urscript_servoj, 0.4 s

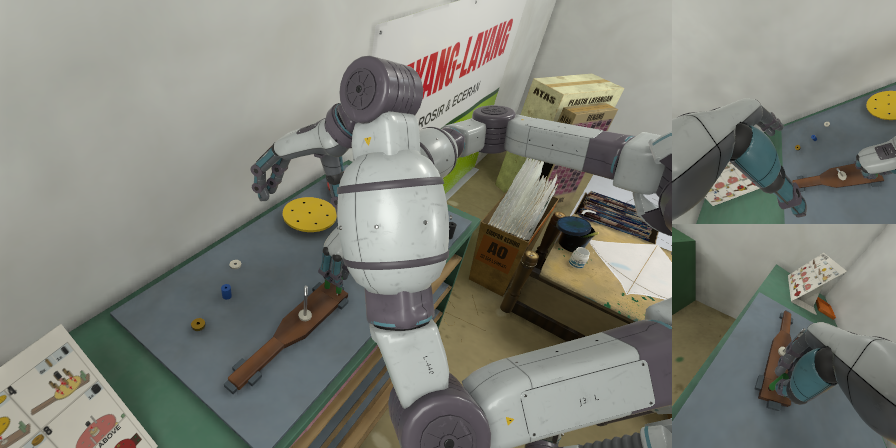R joints 105 29 -87 96 79 -49 2, 734 97 913, 0 3 -100, 42 91 3, 4, tips 21 46 153, 33 72 154, 9 69 154. L joints 94 36 -24 105 47 -115 31, 759 267 1247, 0 0 -100, -100 0 0, 119, tips 21 14 152, 30 -130 154, 6 -130 154. Torso joints 441. Base. Camera 499 808 1677, 27 -73 -63, -92 -39 7
servoj([1.8343, 0.5113, -1.5259, 1.6747, 1.3793, -0.8588, 0.0270]) # right
rq_move(246) # right
set_thumb([0.021, 0.046, 0.153]) # right
set_index([0.033, 0.072, 0.154]) # right
set_middle([0.009, 0.069, 0.154]) # right
servoj([1.6419, 0.6204, -0.4210, 1.8271, 0.8242, -2.0068, 0.5465]) # left
rq_move(0) # left
set_thumb([0.021, 0.014, 0.152]) # left
set_index([0.030, -0.130, 0.154]) # left
set_middle([0.006, -0.130, 0.154]) # left
set_torso([0.441])
set_base([0.000, 0.000, 0.0000])

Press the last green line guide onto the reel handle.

servoj([1.8249, 0.5110, -1.5282, 1.6725, 1.3713, -0.8518, 0.0259]) # right
rq_move(255) # right
set_thumb([0.022, 0.055, 0.150]) # right
set_index([0.032, 0.066, 0.152]) # right
set_middle([0.009, 0.066, 0.153]) # right
set_thumb([0.021, 0.013, 0.152]) # left
set_base([0.000, 0.000, -0.0001])
